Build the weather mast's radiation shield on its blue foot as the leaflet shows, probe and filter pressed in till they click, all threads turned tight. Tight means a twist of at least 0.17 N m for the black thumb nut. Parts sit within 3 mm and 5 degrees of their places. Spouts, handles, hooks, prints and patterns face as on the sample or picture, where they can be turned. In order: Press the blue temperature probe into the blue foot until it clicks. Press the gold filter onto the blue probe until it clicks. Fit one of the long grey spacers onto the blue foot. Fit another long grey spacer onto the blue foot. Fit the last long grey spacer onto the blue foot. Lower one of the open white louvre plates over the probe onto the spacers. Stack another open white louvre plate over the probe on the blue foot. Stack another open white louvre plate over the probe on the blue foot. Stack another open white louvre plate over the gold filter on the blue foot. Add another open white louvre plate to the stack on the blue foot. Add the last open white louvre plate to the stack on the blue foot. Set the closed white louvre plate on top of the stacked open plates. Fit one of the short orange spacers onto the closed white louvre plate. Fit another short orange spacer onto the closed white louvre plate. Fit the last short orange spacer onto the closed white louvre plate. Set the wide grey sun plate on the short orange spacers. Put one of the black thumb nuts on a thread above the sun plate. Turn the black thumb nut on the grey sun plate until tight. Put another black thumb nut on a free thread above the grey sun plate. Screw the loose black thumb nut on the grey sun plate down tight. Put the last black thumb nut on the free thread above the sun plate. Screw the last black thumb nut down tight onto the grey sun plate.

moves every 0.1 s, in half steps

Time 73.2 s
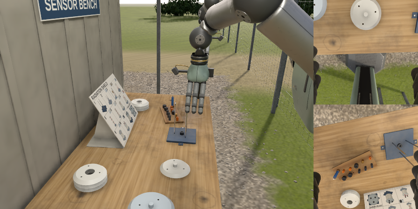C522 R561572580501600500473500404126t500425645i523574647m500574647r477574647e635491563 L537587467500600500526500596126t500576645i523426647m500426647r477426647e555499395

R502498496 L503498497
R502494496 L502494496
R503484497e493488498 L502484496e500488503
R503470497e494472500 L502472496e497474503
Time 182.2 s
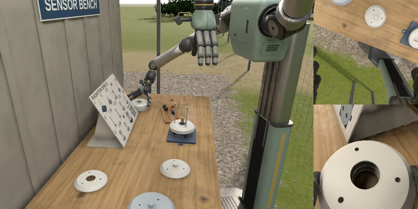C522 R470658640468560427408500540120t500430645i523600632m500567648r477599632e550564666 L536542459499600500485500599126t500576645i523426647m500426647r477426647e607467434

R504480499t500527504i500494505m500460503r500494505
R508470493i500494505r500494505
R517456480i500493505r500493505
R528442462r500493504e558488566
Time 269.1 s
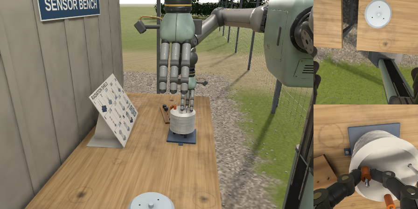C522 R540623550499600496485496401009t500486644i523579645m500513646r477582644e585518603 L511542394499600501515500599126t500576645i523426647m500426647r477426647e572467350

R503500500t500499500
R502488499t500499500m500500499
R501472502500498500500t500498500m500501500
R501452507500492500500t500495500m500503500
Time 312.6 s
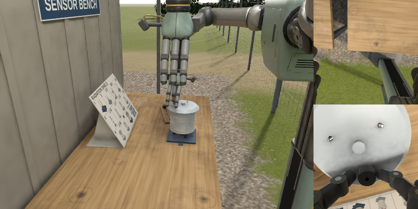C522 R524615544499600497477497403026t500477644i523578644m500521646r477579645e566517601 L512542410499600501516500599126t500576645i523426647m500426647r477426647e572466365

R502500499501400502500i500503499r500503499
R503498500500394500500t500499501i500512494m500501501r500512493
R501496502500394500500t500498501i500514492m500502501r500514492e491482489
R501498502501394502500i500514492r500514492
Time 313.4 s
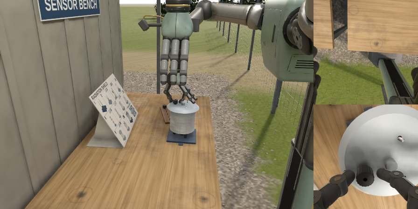C522 R524615544504600499597496478030t500475645i523598633m500523646r477597634e563508596 L512542410499600501516500599126t500576645i523426647m500426647r477426647e572466365

R503498500498394501500
R503498500500392500500i500503497e486480478
R500498500501396502500
R501498502501396502500
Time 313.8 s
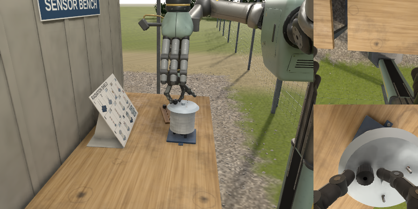C522 R523615544504600501584496554030t500475645i523601631m500523646r477602630e561504593 L512542410499600501516500599126t500576645i523426647m500426647r477426647e572466365

R503500500500394500500i500503497e490478480
R502498499500394500500
R503498500500392503500e498496494
R503498500500394503500
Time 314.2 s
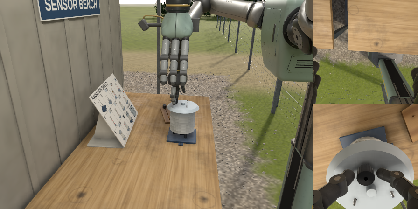C522 R523615544502600503520496598030t500475645i523601631m500523646r477602629e560500590 L512542410499600501516499599126t500576645i523426647m500426647r477426647e572466365

R504500502500400500500t500502500i500502498m500499500e499500498
R503498500500428500500t500505500m500496500
R503500500500460500500
R503498500500500500500t500505500m500496500
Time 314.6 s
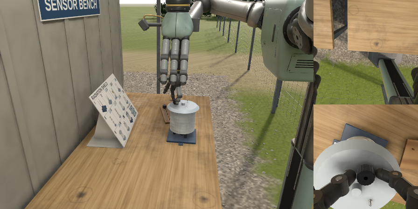C522 R523615544500600504466497594024t500478645i523600632m500520646r477602629e560500590 L512542410499600501516500599126t500576645i523426647m500426647r477426647e572466365

R501498502500536500500t500505500m500496500
R503500503500570500500t500501500m500499500
R503500503500596500500t500510496i500501499m500485494r500499501
R503498503500608500500t500519491i500498501m500472486r500496504
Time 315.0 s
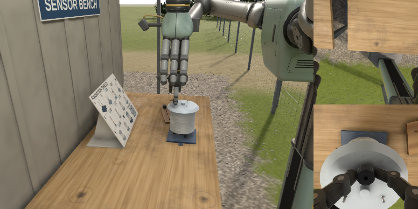C522 R523615544502600504512496599021t500480645i523600632m500519646r477602629e560503592 L512542410499600501516499599126t500576645i523426647m500426647r477426647e572466365

R503498503500610500500t500525487i500495504m500464479r500493506
R503498503500610500500i500494505m500465481r500492506
R503496503500608500500t500525488i500496503m500465481r500493505e506518513
R504496505500610500500i500497502r500494505
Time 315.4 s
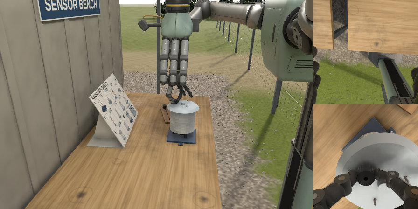C522 R523615544504600501581496559017t500482644i523592638m500517645r477594636e561508594 L512542410499600501516499599126t500576645i523426647m500426647r477426647e572466365

R504496505500610500500i500497502r500493504
R504496505499608498500r500493504e509520513
R505496503499610498500i500497502r500494504
R505496503500608500500r500493504
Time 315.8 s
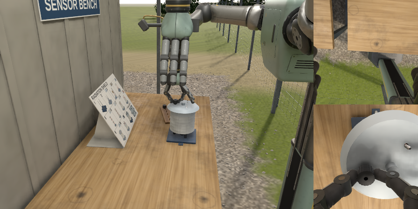C522 R523615544504600498598496480017t500482644i523589640m500517646r477587641e563513598 L512542410499600501516499599126t500576645i523426647m500426647r477426647e572467365

R505496503500608500500e509514513
R507496502500610500500r500497502
R507496502500608500500r500498501
R507496502499608498500
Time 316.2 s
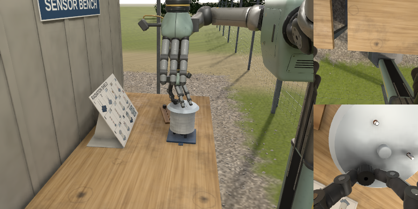C522 R523615544501600497553497415017t500482644i523588641m500517646r477582644e566517600 L512542410499600501516500599126t500576645i523426647m500426647r477426647e572466365

R506496500499608498500r500499500e504508505
R506496500500608500500e499490498
R506496500500610500500r500499500
R504496499499610498500e497504500
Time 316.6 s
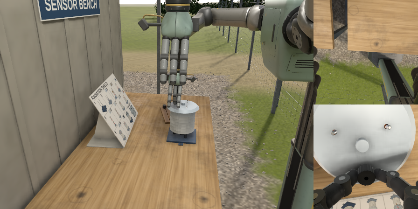C522 R523615544498600497473497404017t500482644i523588641m500517646r477581644e566518601 L512542410499600501516500599126t500576645i523426647m500426647r477426647e572466365

R504496499499604498500t500518492m500472486r500498501e495500497
R504496499500578500500t500506498m500490497r500501500
R504496499500550500500t500499500m500500501
R504496499500524500500m500501500
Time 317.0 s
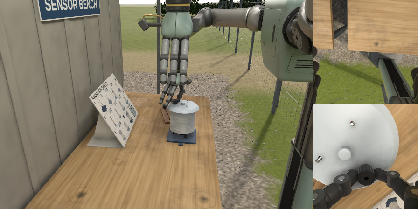C522 R524615544497600499424497435020t500481644i523588641m500519647r477581644e566518601 L512542410499600501516500599126t500576645i523426647m500426647r477426647e572466365

Rt500499500
Rm500500499
Rt500497499m500502499
Rt500496499m500503499
R501498502500498500500
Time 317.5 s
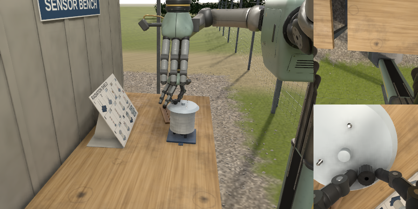C522 R524615544497600499422497437025t500478644i523588641m500521646r477581644e566519601 L512542410499600501516500599126t500576645i523426647m500426647r477426647e572466365

R501498502500472500500t500498500i500506496m500502500r500508495e496490498
R503498500498438501500t500498501i500508494m500501501r500512493
R503498500500410503500i500511492r500513492
R504500502501392502500i500508494r500513491e495482494
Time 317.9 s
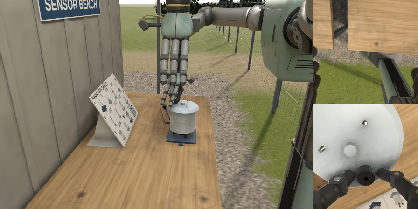C522 R524615544497600497454496411030t500475644i523593637m500523646r477591638e566517601 L512542410499600501516500599126t500576645i523426647m500426647r477426647e572466365

R503500503501384502500i500508494r500509493
R501498502500382500500i500506495r500508494
R503498500500380500500i500504496
R503498500501380502500r500503497e487478482
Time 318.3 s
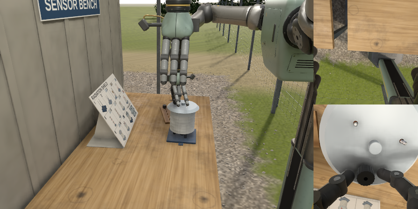C522 R524615544501600496539496408030t500475645i523600631m500523647r477601631e565513600 L512542410499600501516500599126t500576645i523426647m500426647r477426647e572466365

R501498502501382502500
R501498502501382502500r500503497
R501498502500384500500i500502498r500503497e486480481
R504500502500384500500r500503498
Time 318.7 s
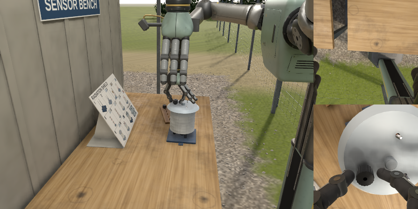C522 R524615544504600498596496472030t500475645i523598633m500523647r477600632e563508596 L512542410499600501516500599126t500576645i523426647m500426647r477426647e572466365

R500498500500382503500
R502500499500380503500i500503498r500503497e487474477
R503498500501380502500
R503498500501382502500i500504496r500501499
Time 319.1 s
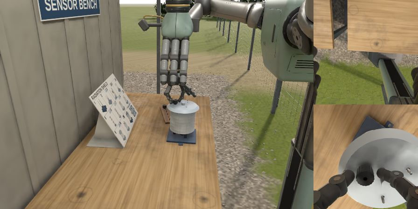C522 R524615544503600501582496557030t500475645i523599632m500523647r477602629e561502592 L512542410499600501516500599126t500576645i523426647m500426647r477426647e572466365

R502498499500382500500i500503497e494492490
R501498502500382500500
R503500500501382502500e497500497
R503498500501384502500m500499500e500504503
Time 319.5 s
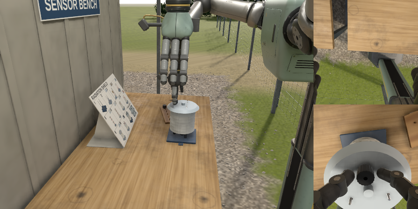C522 R523615544501600504508496600030t500475645i523602630m500523647r477603629e560500590 L512542410499600501516500599126t500576645i523426647m500426647r477426647e572466365

R503500500500412500500t500504500m500495500
R503498500500450500500
R503498500500492500500t500504500m500495500
R503498500500528500500t500504500m500495500
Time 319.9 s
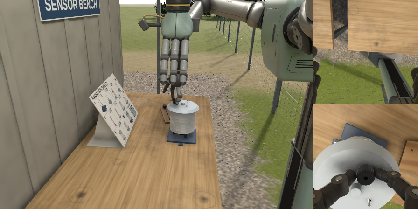C522 R523615544500600504467496594023t500478645i523602629m500519647r477603629e560500590 L512542410499600501516500599126t500576645i523426647m500426647r477426647e572466365

R503500503500566500500t500504500m500499500
R503500503498594501500t500504500
R503498503498604501500t500507498i500499501m500487496r500498501
R503498503499610498500t500516493i500495504m500472487r500494505e502520509
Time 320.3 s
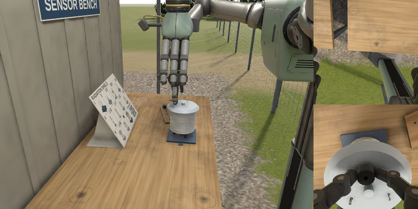C522 R523615544502600503528497596021t500480645i523602629m500519647r477602629e561505593 L512542410499600501516499599126t500576645i523426647m500426647r477426647e572466365

R503500503499610498500t500524488i500494505m500461478r500494505
R503498503500610500500t500525488i500494505r500494505
R503498503500610500500t500525488i500494505m500462478r500494505
R504498502499610498500i500493505r500493505e506518510
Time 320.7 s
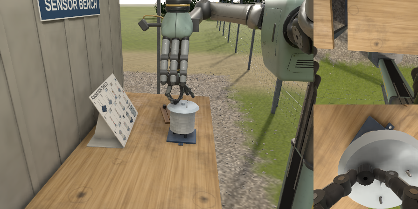C522 R523615544503600501589497545017t500481644i523596635m500516646r477595635e562509595 L512542410499600501516499599126t500576645i523426647m500426647r477426647e572466365

R504498502499610498500i500493505r500493504
R504498502500608500500i500493504r500493504
R504498502500608500500i500493504r500493504
R504498502499608498500i500493504r500493504e508518509
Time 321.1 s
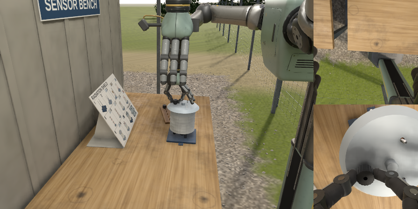C522 R524615544503600498594497465017t500481644i523587640m500516646r477587640e564514598 L512542410499600501516499599126t500576645i523426647m500426647r477426647e572466365

R504498502499610498500i500493504r500493504
R504498502500610500500i500493503r500493503
R504498502500608500500
R504498502499610498500e505512506
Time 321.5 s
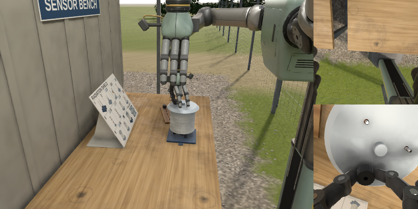C522 R524615544500600497538497407017t500481644i523579644m500516646r477579644e566518601 L512542410499600501516499599126t500576645i523426647m500426647r477426647e572466365

R504496502499608498500e498490501
R504496502500610500500
R503498500500610500500e496504498
R504496499499608498500t500521490i500499501m500467482r500500501e495504497
